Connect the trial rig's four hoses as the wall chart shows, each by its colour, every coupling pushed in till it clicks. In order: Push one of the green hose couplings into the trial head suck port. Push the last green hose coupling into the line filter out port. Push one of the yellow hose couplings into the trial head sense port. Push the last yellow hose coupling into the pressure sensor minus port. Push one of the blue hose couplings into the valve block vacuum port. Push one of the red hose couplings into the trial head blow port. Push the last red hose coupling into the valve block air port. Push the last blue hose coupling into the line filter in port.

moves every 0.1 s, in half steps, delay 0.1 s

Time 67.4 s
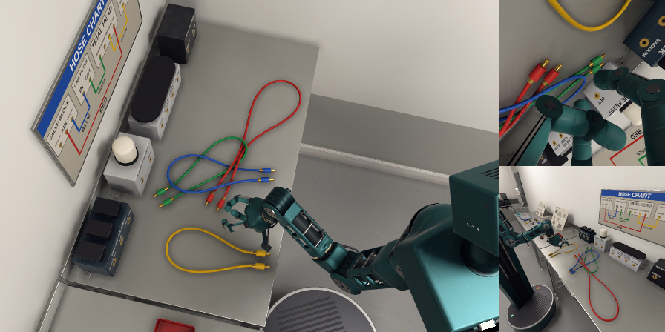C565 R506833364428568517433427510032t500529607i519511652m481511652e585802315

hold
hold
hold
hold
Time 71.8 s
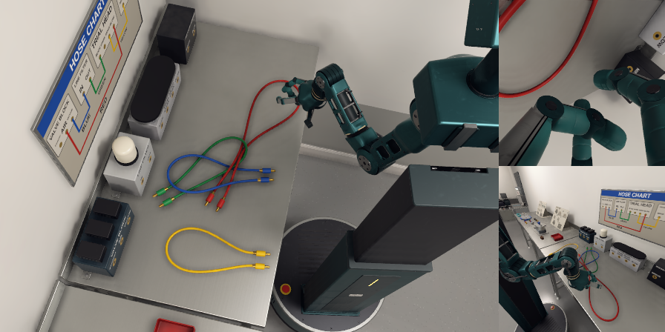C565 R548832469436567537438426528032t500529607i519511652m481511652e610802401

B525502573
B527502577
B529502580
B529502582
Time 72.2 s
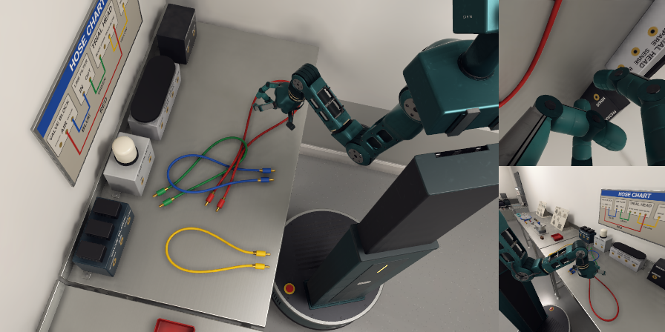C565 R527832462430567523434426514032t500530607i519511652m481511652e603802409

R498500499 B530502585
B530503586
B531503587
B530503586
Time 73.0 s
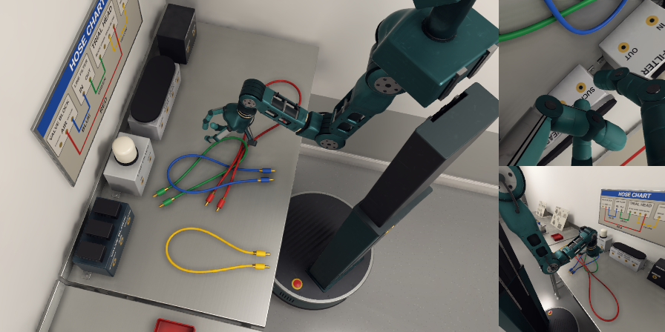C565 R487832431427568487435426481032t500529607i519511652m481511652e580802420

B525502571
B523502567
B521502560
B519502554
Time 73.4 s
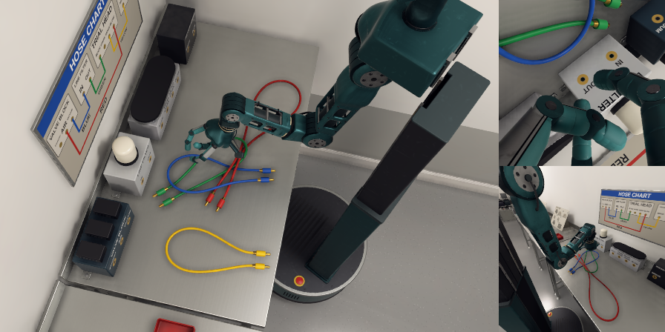C565 R476832413432568472440426468032t500530607i519511652m481511652e569802421

B517501546
R501500502 B514501539
B511501532
B508501525
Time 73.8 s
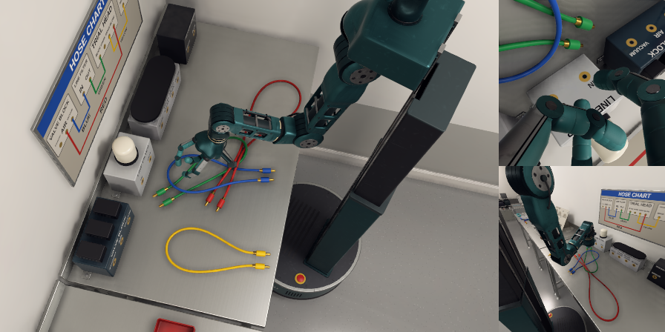C565 R471832401436568464445426461032t500529607i519511652m481511652e561802421

B505501516
R503498501
hold
hold
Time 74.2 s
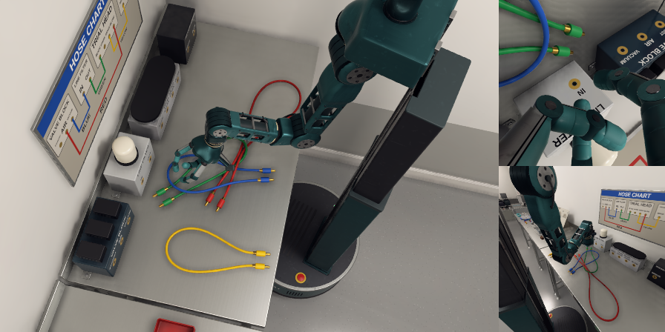C565 R470832398437568461446426459032t500530607i519511652m481511652e559802420

hold
hold
hold
R487512500501500497500 B500500500
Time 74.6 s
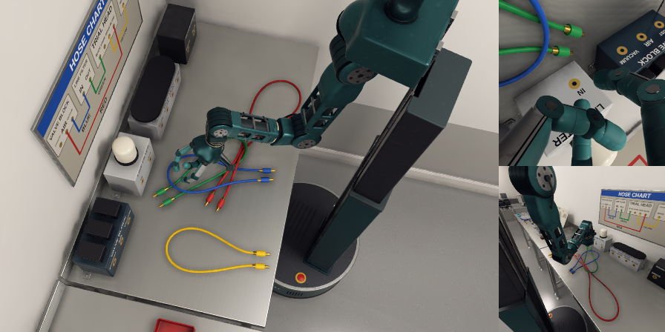C565 R470832398437567461446426459032t500529607i519511652m481511652e559802420

R472524498501500493500
R457536499505502487500
R448542498506502484500
R450546498505500482500
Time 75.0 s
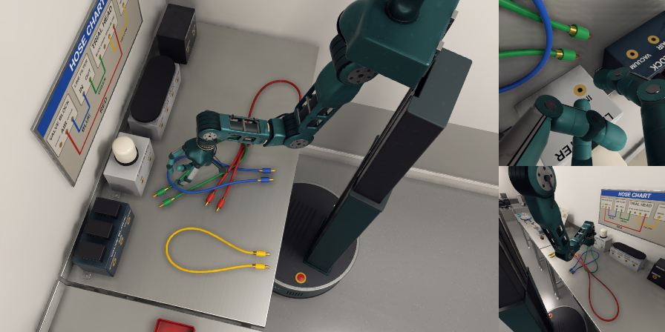C565 R464838398441572463441431458032t500530607i519511652m481511652e553801420

R459542498504500485500
R472534498504502489500
R487524500
R497514499501500497500
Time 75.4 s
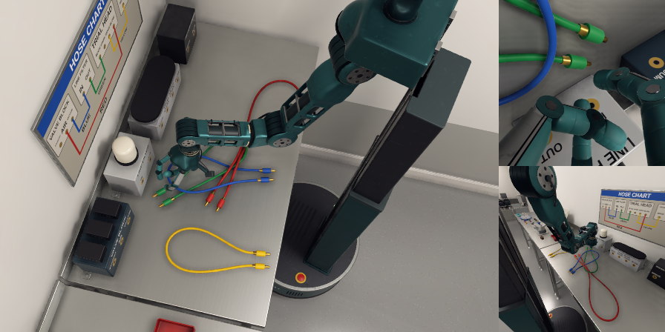C565 R457846397448578466435438457032t500530607i519511652m481511652e541796418

R500504500
hold
hold
R500514500
R501528502
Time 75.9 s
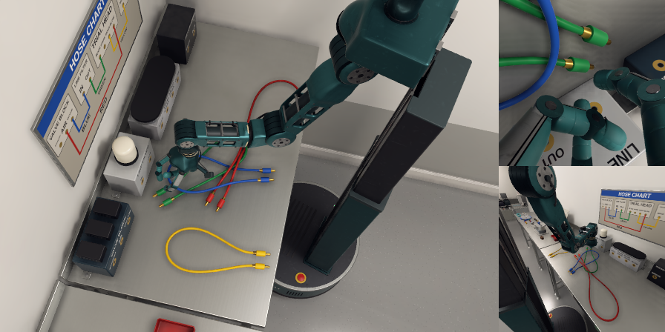C565 R456847397449579466434438456032t500529607i519511652m481511652e540796418

R501538502
R501538502
R500534500
R500528500
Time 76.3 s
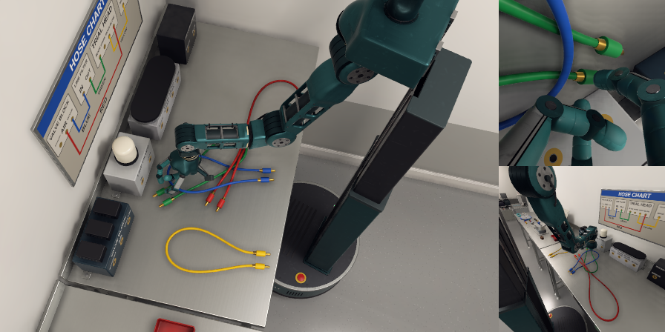C565 R456854397449579466434438456032t500530607i519511652m481511652e540796418

R500520500
R500512500
hold
R500502500
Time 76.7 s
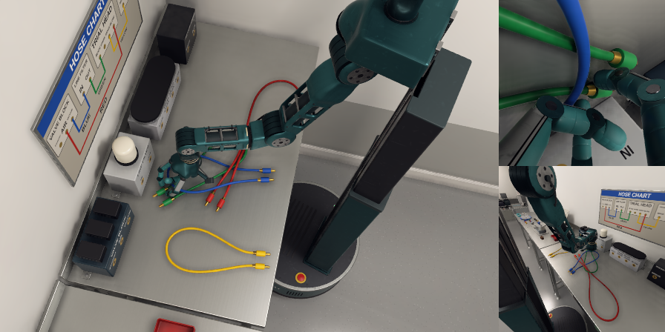C565 R456859397449579466434438456032t500529607i519511652m481511652e539796418

hold
hold
hold
Ri491495501m509495501
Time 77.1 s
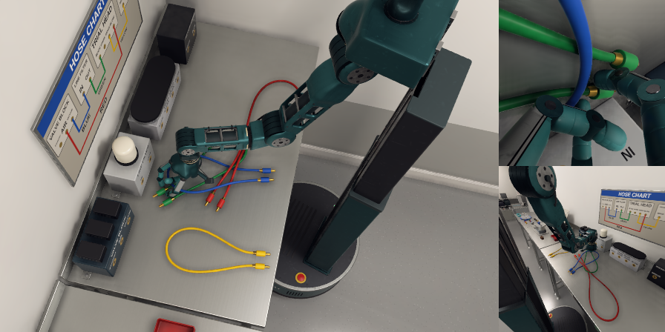C565 R456859397449579466434438456032t500530607i519511652m481511652e539796418

Ri482490490m518490490
Ri482490490m518490490
R502502499502500499500i482490489m514492491
Ri483490489
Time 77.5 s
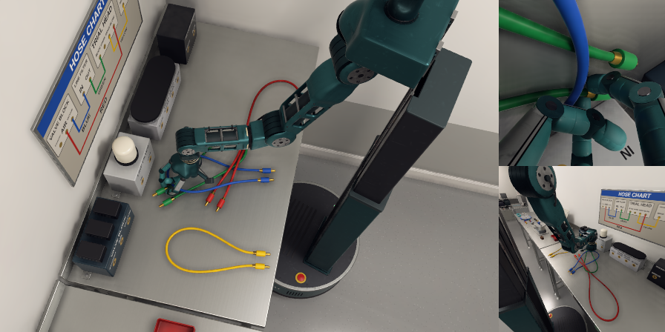C565 R456859397449579466435438456021t500529607i512507651m488507651e539796418

hold
Rm514492492
Rt500500499
hold
hold
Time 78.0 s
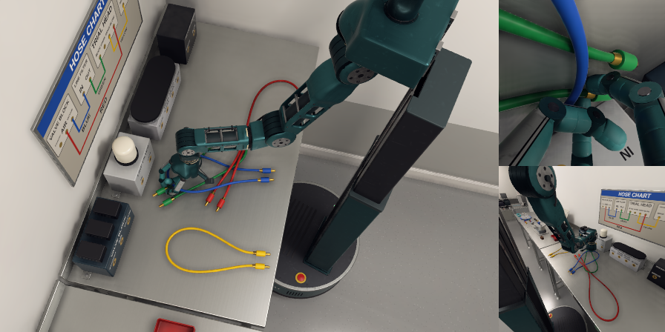C565 R457859397449579466434439456021t500529606i511507651m488507651e539796418

R504474503
R511448508499504503500
R528432526492520502500
R547434546486538498500
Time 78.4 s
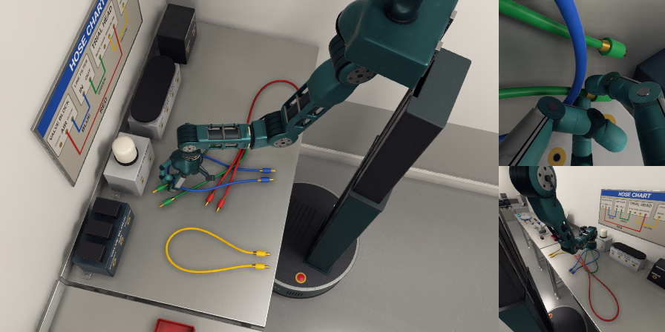C565 R458852398447578467434438458020t500529606i511506650m489507650e541796418

R555446564480552496500
R554462576478558495500
R547476584476560496500
R537484586477558498500
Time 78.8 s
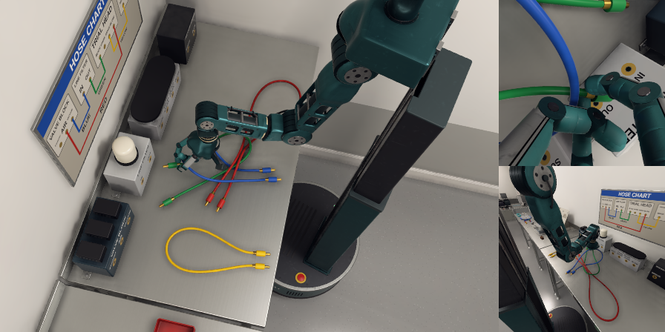C565 R468842412439576477423436494020t500529606i511506650m489507650e553801422

R522492583479552499500
R510496575482542500500
R492502557488530499500
R482506537493518495500
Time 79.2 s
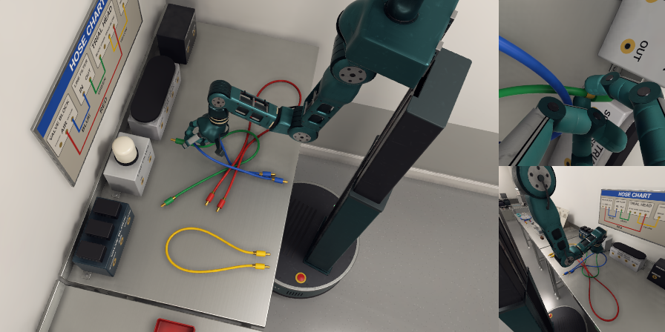C565 R472840429434574489426439529020t500529606i511506650m489507650e559802426

R484504517
R492502506499502498500
hold
R502498499
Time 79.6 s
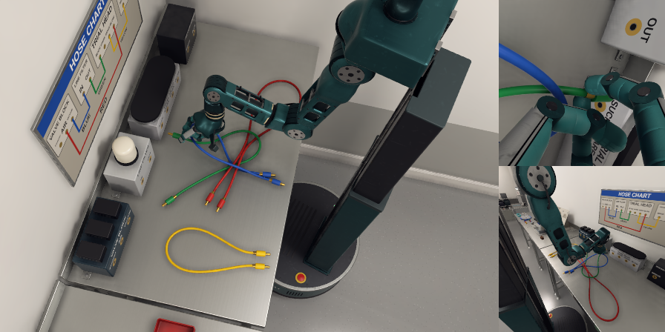C565 R469841433435576491427441534020t500529606i511506650m489507650e556801428

hold
hold
hold
R497510512507502497500
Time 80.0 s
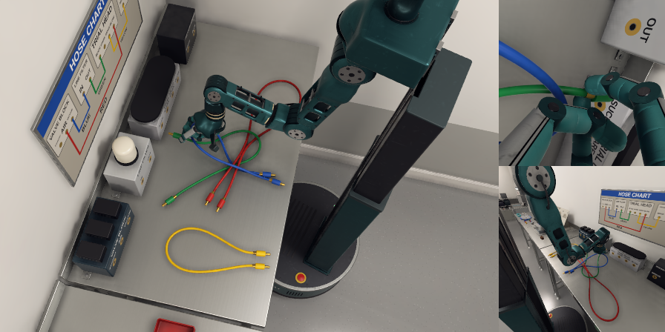C565 R469841433435575491427441534020t500529606i511506650m489507650e556801428

R497520526516502492500
R496524533523502487500
R492524535527502482500
R488524535526502481500
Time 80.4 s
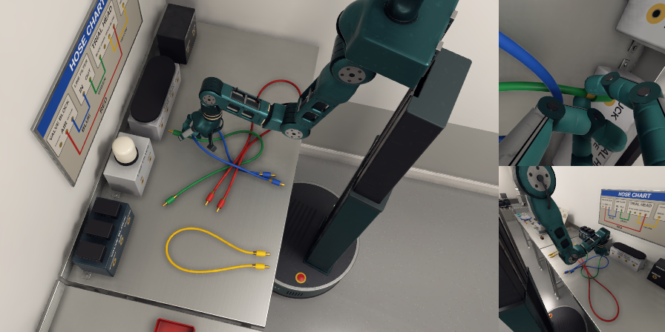C565 R469845438440580501423442528020t500529606i511506650m489507650e554801428

R481520534523504482500
R479514526514502487500
R477506518506502490500
R480502510
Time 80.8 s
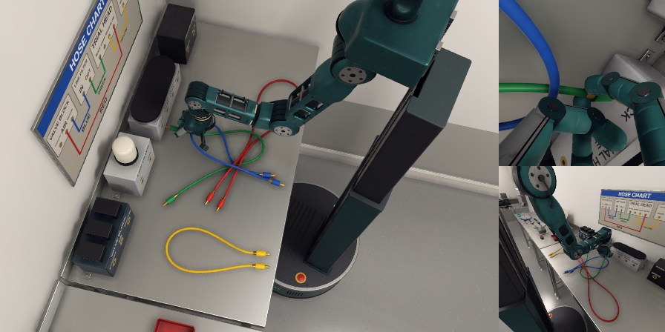C565 R465849444449585512418448522020t500529606i511506650m489507650e545798428

R483500506
R485500505
R484498503
R480496505
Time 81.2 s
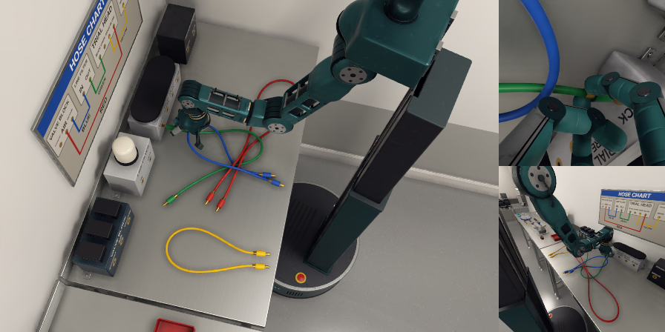C565 R462849446451586513417449522020t500529606i510506650m489506650e540796429

R476494505
Rt500500501
hold
R476498505
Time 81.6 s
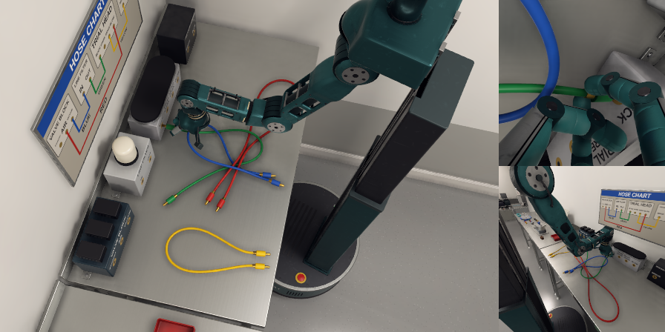C565 R462849446452587513416450522020t500530606i510506650m489506650e539795430

hold
Rt500500498
R487496504
R498496501
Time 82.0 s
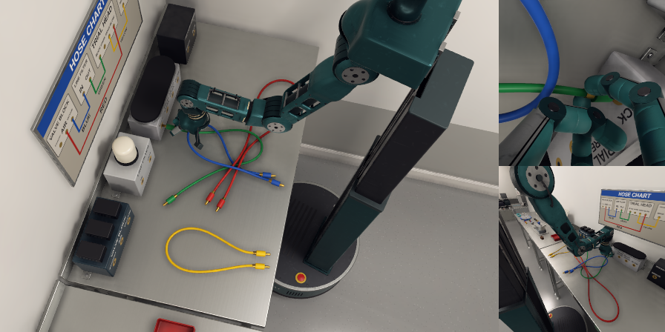C565 R462849446452587513416450522020t500529606i510506650m489506650e539795430

R513500498
R526500494
R528500493t500500501
Rt500500502
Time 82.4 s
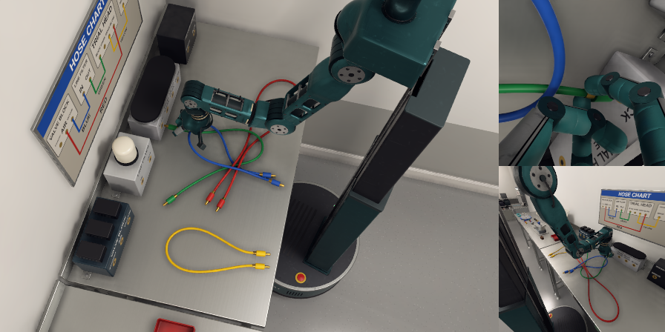C565 R465849445451586513417449522020t500529605i510506650m489506650e543797429

hold
hold
hold
Rt500500498
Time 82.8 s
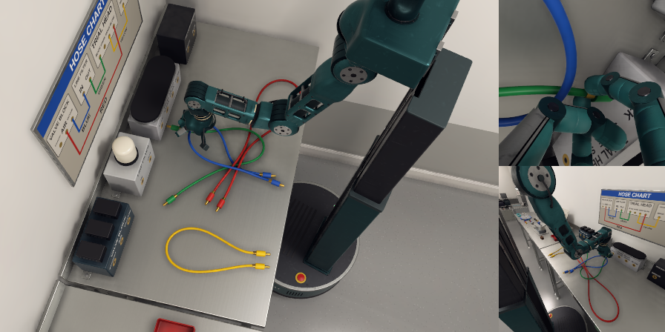C565 R466849445450586513417449522020t500529607i510506650m489506650e545798428

hold
R500500500
hold
hold
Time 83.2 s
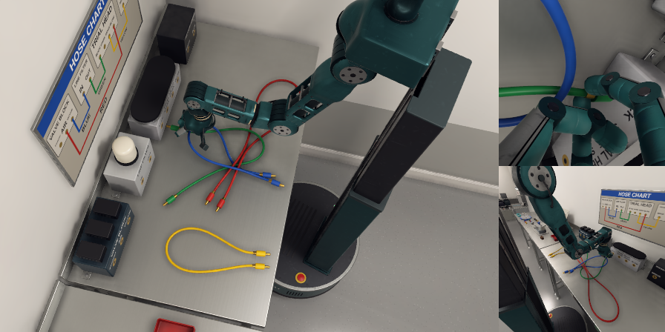C565 R466849445450586513417449522020t500530605i510506650m489506650e544798429

hold
R505488502511498504500
R514478502524496508500
R522474500533494508500
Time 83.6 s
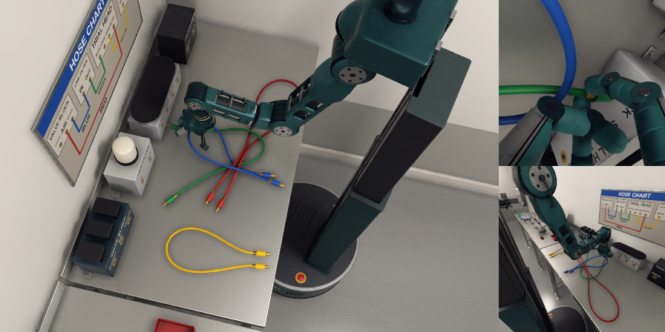C565 R466847445449584517418446519020t500530605i510506650m489506650e545798428

R528478502537492507500
R525486506533492504500
R521494507523494502500
R512498506512498501500
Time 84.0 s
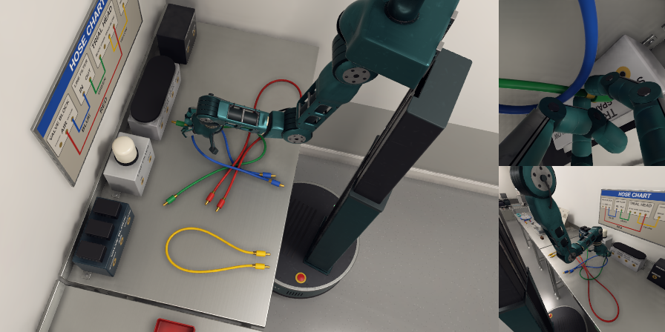C565 R471843446444576533420440501020t500529605i510506650m489506650e554801424

R504500503504500500500
hold
hold
hold
hold
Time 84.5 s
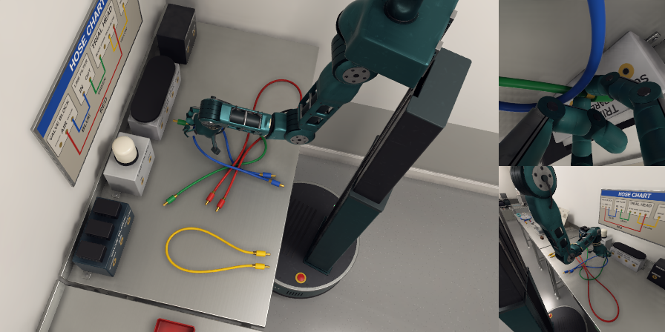C565 R472843447443574535420440499020t500530605i510506650m489506650e556801423

R502500499
hold
hold
R502500499
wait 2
R495506498491502500500
R489512496481504498500
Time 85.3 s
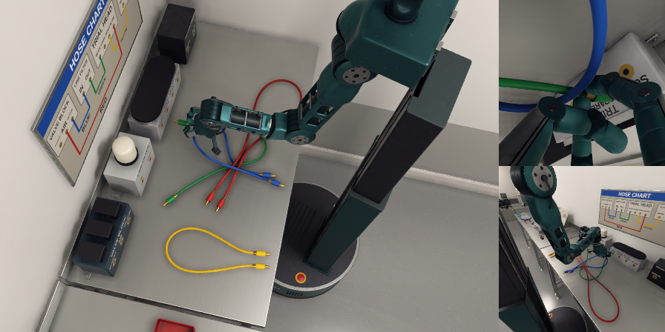C565 R473843447443575535420440499020t500530605i510506650m489506650e556801423

R485516496473504495500
R482516495468504493500
R481514498468504493500
R479512499471502496500
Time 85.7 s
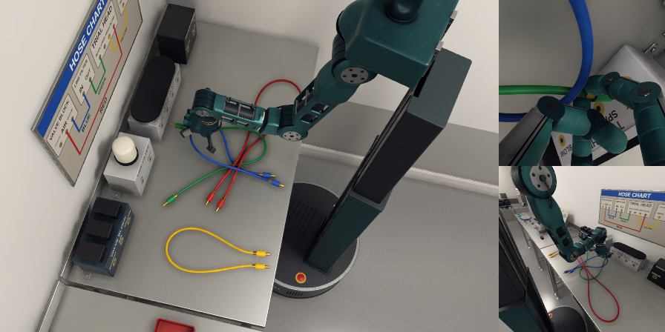C565 R469847445447582521418444513020t500529605i510506650m489506650e551800426

R478510500481502498500
R479506501
R487502500
hold
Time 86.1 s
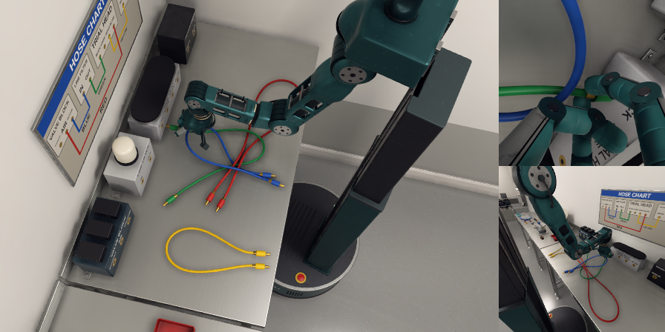C565 R465849445449585512417447520020t500529605i510506650m489506650e545798429

R500500500
hold
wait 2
R494502501
R489502501500498500500
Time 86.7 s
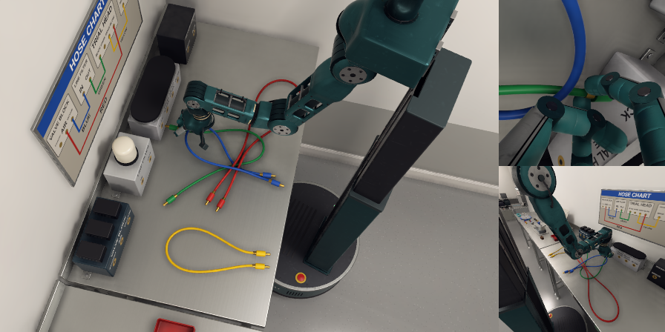C565 R465849445449585513417447520020t500529605i510506650m489506650e544797429

R486502502
R484500503
R482498504
R484496503
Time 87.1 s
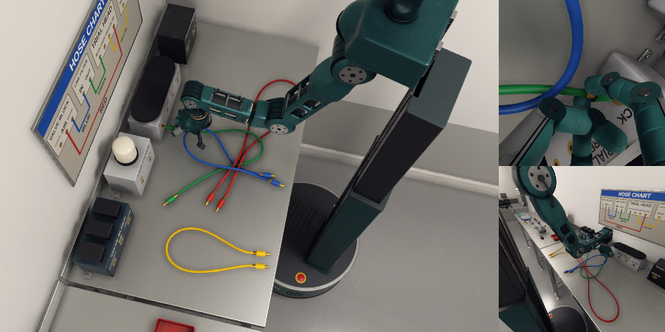C565 R462849446449585512417447519020t500529605i510506650m489506650e542796429

R484496503
R480496505
hold
Rt500500502
